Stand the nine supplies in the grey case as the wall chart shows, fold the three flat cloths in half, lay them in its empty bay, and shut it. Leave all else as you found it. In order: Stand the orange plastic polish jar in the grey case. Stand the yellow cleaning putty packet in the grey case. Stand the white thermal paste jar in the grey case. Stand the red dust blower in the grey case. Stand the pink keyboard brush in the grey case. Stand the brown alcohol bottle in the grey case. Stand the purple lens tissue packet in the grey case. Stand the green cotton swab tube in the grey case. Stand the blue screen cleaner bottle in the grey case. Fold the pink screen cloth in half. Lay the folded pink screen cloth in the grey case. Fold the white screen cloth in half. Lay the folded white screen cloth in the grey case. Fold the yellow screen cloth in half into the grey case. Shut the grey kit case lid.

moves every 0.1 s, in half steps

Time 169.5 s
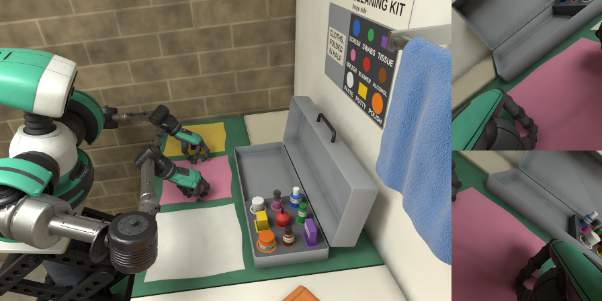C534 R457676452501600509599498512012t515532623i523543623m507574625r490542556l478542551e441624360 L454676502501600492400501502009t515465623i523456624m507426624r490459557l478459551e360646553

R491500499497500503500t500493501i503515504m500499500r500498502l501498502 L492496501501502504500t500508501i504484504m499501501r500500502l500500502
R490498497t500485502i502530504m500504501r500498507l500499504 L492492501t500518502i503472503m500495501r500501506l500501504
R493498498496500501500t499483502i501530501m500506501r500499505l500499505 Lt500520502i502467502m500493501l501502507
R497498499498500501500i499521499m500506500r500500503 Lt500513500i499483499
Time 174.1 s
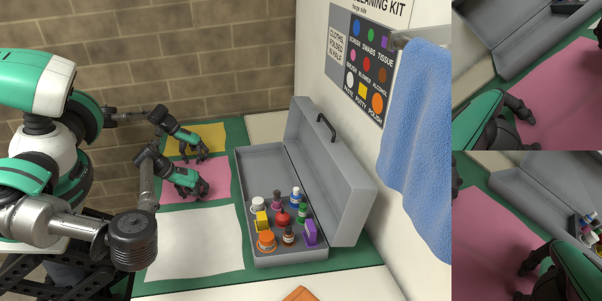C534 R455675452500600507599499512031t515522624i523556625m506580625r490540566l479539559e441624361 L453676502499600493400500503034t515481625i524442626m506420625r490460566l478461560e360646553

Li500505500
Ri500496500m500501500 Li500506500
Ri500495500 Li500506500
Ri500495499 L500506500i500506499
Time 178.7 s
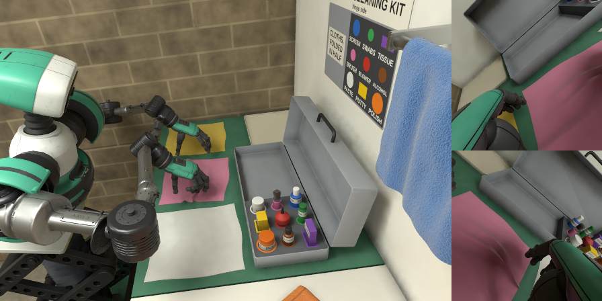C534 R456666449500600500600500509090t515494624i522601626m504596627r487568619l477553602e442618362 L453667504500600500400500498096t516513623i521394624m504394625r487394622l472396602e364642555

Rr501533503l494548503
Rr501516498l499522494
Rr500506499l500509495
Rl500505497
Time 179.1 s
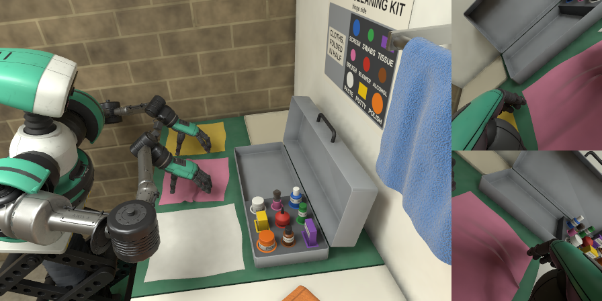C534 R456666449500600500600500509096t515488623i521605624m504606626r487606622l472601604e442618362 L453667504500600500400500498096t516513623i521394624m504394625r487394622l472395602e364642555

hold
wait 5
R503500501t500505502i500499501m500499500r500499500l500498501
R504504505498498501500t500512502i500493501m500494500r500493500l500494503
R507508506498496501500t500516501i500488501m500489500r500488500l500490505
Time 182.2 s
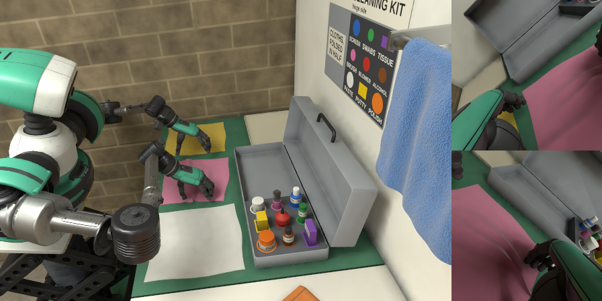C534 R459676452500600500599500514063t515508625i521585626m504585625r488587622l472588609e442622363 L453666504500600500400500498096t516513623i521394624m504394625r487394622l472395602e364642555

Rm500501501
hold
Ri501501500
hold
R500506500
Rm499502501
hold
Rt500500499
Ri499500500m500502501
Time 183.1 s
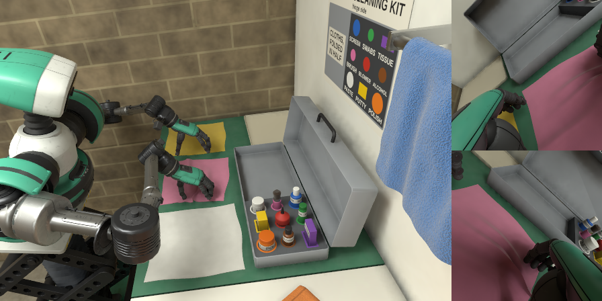C534 R459676452500600500599500514064t515507624i522586626m504585625r488587622l472588609e442622363 L453667504500600500400500498096t516513623i521394624m504394625r487394622l472395602e364642555

R499506498t500493500i499506500m500509501r500506500l500506498
Rt501486500i500511500m500517500r500512500l501507497
Rt501483500i500514500m500525499r500515500l500511495
Rt501482497i500510500m500529498r500513500l500508496
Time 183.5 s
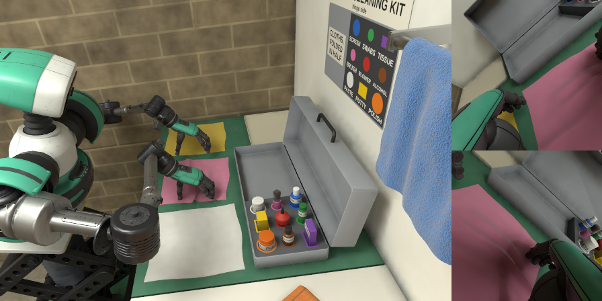C534 R458676452501600500599499514093t515492624i521601626m504599625r487601622l473596607e442622363 L453666504500600500400500498096t516513623i521394624m504394625r487394622l472395602e364642555

Rt500486496i500507499m501526497
R502506499t500494498i500504499m501518497r500504500l499506497
R502504499t500502501m500505499l499506497
Rt500505502i500504499m500490502l499506497
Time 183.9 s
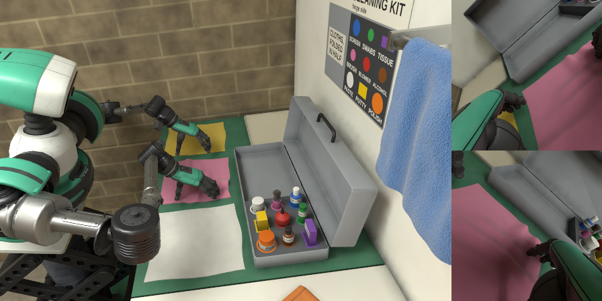C534 R458676452501600500599500514096t516485622i521604625m504619623r487607622l473601604e442622363 L453667504500600500400500498096t516513623i521394624m504394625r487394622l472395602e364642555

R502504499m500487503l499504498
R502506499m500490502
Rt499503501m500491502
Rm500490502
Rt499504501i500499500m500489502
Rm500488502
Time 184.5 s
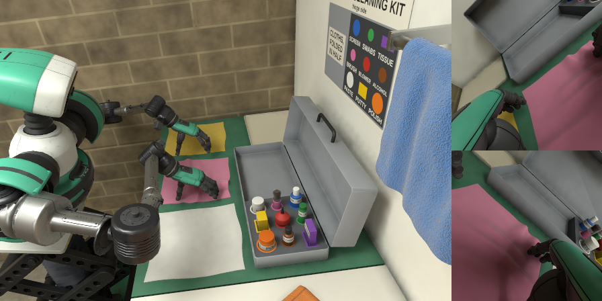C534 R459676452501600500599499514096t515485622i521607624m504612624r487607622l472604602e442622363 L453667504500600500400500498096t516513623i521394624m504394625r487394622l472395602e364642555

R497508499t500505501m500487502
Rt500505502m499487503
R497506499m499487503
Rm499486503
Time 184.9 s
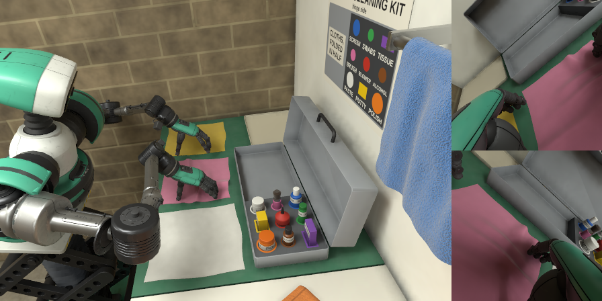C534 R459676452501600500599499514096t515487623i521606624m504609625r487607622l472604602e442622363 L453667504500600500400500498096t516513623i521394624m504394625r487394622l472395602e364642555

Rt500505501m500486502
Rt500505501
Rm500487502
Rm500487502
hold
Rt501503501
hold
R495506498t501504501
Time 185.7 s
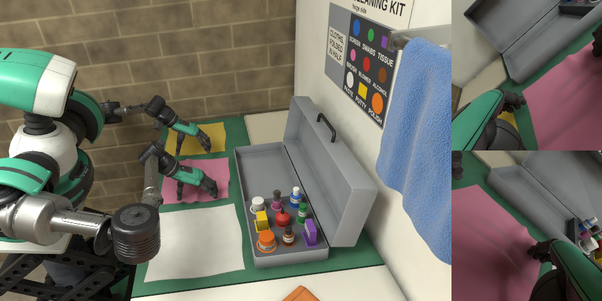C534 R459676452501600500599499514096t515489623i521606624m504607625r487607622l472604602e442622363 L453667504500600500400500498096t516513623i521394624m504394625r487394622l472395602e364642555

hold
Rt501504501
R497508499
Rt501503500
Rt501502500
Rm501490502
hold
hold
Rm500491502
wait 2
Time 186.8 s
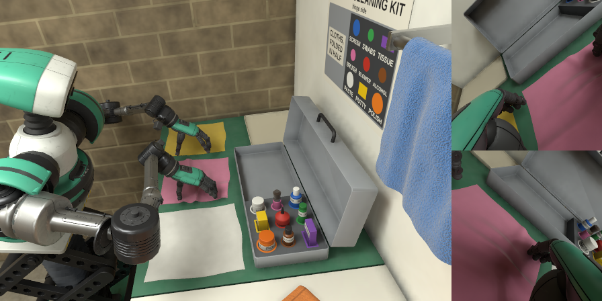C534 R459676452502600500599498514096t516491623i521606624m504605626r487607622l472604602e442622363 L453667504500600500400500498096t516513623i521394624m504394625r487394622l472395602e364642555

Rt500501500m500492501
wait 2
Rt500502500m500493501
Rt500502501
hold
Rm500493501
Rm500494501
hold
Rm501494501
R497508499
Rm501494501
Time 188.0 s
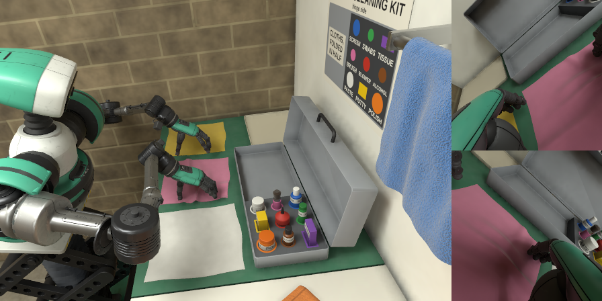C534 R459676452501600500599499513096t516492624i521606624m504605625r487607622l472604602e442622363 L453667504500600500400500498096t516513623i521394624m504394625r487394622l472395602e364642555

hold
Rm500495501
hold
R497504499t499500499 L504504499500504500500
R497498499 L507508495500510500500
R496492500 L510512492498516501500
R495486498500500500500t500497501m500496501 L509516490498522501500
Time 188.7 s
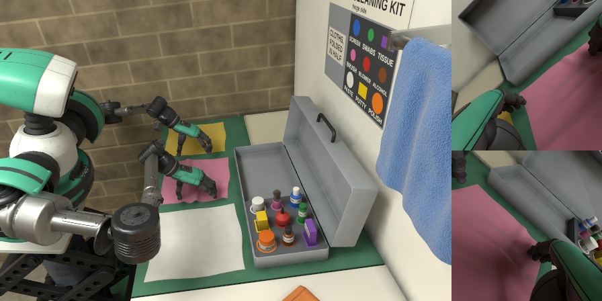C534 R458675452500600500599500514096t515492623i521606624m504602626r487607622l472604602e442621363 L454668503500600499400500504096t516513623i521394624m504394625r487394622l472395602e364642555

R490486496502500499500t500497501m500501500 L506522493498516501500
R486492493504502500500t500497500m500505499 L503524497498508501500
R489502494 L501522497
R494508496 L501516497
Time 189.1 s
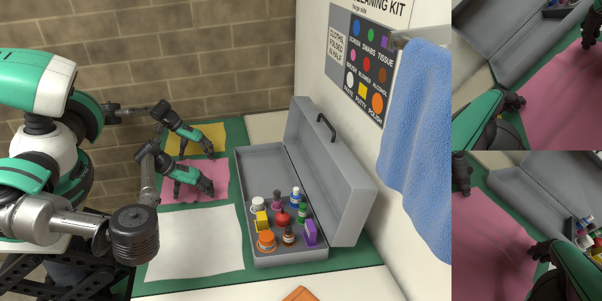C534 R456674451501600502599499513096t515489623i521606624m504605626r487607622l472604602e441621362 L455673502499600498401499512096t516513623i521394624m504394625r487394622l472395602e364643555

Rt500499500 L500510500
hold
R500500500
hold
hold
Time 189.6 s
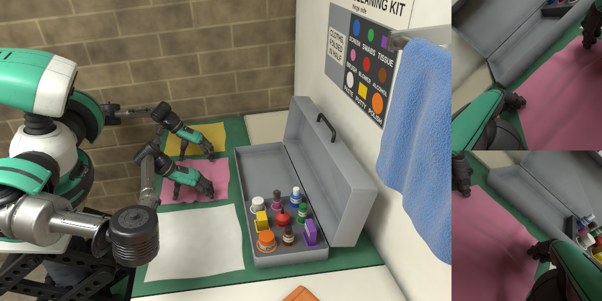C534 R456674451501600502599499513096t515488623i521606624m504606625r487607622l472604602e441622362 L455674502499600498401499512096t516513623i521394624m504394625r487394622l472395602e363643555

R500504500 L500502500
R500506500 L500506500
R500508500 L500508500
R500508500 L500508500
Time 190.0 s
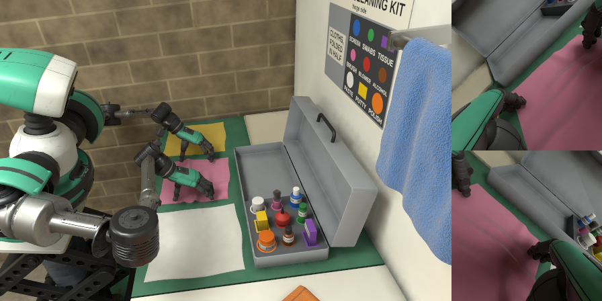C534 R456676451501600501599499513096t515488623i521606624m504606625r487607622l472604602e441622362 L455675502499600498401499512096t516513623i521394624m504394625r487394622l472395602e363644554

R498508501m500501500 L499506498
R498510501501500502500 L499508498
L500508500
R499508498 L501508502
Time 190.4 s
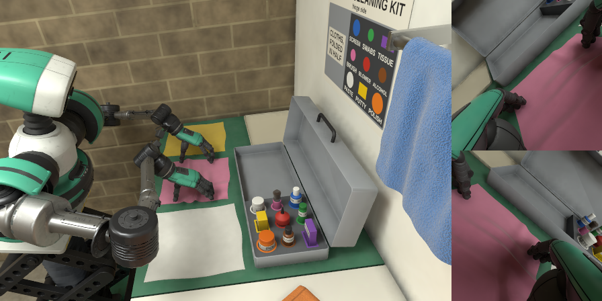C534 R456676451501600502599498513096t514488623i521606624m504606625r487607622l472604602e441622362 L455676502500600498401500512096t516513623i521394624m504393625r487394622l472395602e363644554

L501510502
L500508500
Rt501499500
Lt499499500
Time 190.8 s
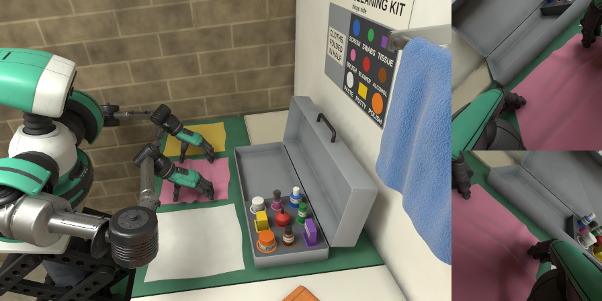C534 R456676451501600502599498513096t515488623i521606624m504607625r487607622l472604602e441622362 L455676502500600498401501512096t515513623i521394624m504394625r487394622l472395602e362644554

hold
Lm500500501
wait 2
Rm501500501
Rt500505501i500490502m500494501r500495500l500496502 Lt500489502i500508501m500506500r500505500l500504502
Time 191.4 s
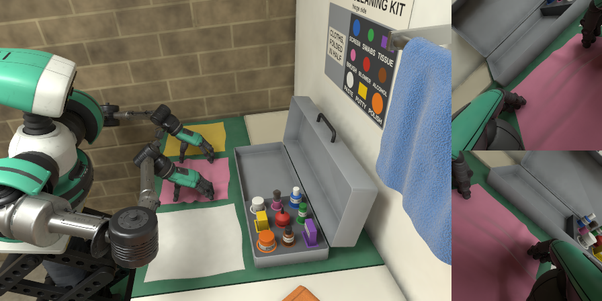C534 R456676451501600502599498513096t515488623i521605624m504606625r487607622l472604603e441622362 L455676502501600498401501512096t515512623i521395624m504394625r487394622l472396602e362644554

Rt500511501i500484501m500488500r500489500l501492504 Lt500483502i500513501m500511500r500510500l501508504
Rt500512501i500485501m500487500r500489499l501493504 L501508502501500502500t500483501i500514500m500513500r500512500l501508504
R500506500t500516501i500488500m500499501r500490499l500494503 Lt500485501i500512500m500501501r500512500
Rt500516501i500488500m500502501r500489500l500492503 Lt500499500i500513500r500512500l500506503
